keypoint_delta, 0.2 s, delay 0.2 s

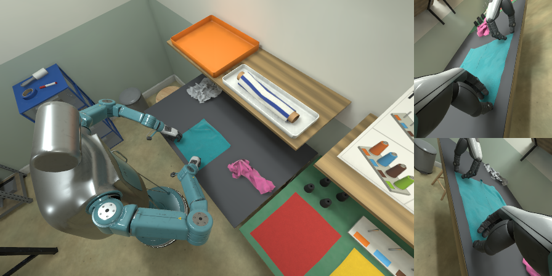R -204 1056 414, 0 100 0, 23 0 97, 18, tips 15 30 124, 21 63 125, 4 63 125. L -346 1056 612, 0 100 -1, -100 0 6, 18, tips 15 -30 124, 21 -63 125, 4 -63 125. Base. Camera 1073, -11 86 50, 99 13 0

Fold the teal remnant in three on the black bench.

R500504500501501505499501496t500500500m500501500 L500505500t500500500i500499500 B500500500
